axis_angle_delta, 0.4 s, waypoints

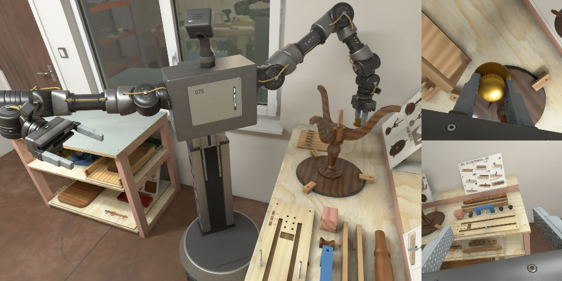R 446 -442 550, 50 79 -34, 84 -55 -3, 110. L 150 711 223, 0 4 -100, 100 -8 0, 33. Base. Camera 1100 -264 907, -83 19 -53, 28 96 -9

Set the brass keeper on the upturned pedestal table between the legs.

right position: 0.0 0.0 0.0
left position: 4.5 -11.5 7.9; rotation: -0.08 0.00 1.00 22.0; gripper: 0.0
base: 0.0 0.0 0.0
